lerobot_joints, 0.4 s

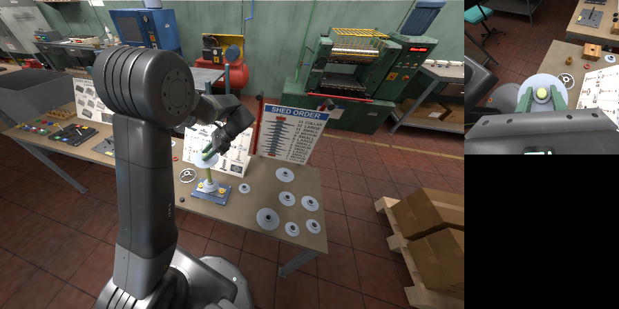R joints 84 38 74 37 94 53, 186 -434 295, 56 42 -71, 60 -80 0, 35. Torso joints 459. Base. Head -62 45. Camera -133 -75 763, 33 -63 -71, -89 -46 0
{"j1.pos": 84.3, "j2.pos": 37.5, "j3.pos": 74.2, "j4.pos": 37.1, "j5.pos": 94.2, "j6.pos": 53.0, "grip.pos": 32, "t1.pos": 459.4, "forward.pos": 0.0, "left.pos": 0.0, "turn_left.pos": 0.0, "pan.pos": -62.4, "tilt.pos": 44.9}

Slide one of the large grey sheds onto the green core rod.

{"j1.pos": 84.4, "j2.pos": 43.7, "j3.pos": 77.1, "j4.pos": 37.4, "j5.pos": 87.3, "j6.pos": 47.4, "grip.pos": 23, "t1.pos": 459.4, "forward.pos": 0.0, "left.pos": 0.0, "turn_left.pos": 0.0, "pan.pos": -62.3, "tilt.pos": 44.9}
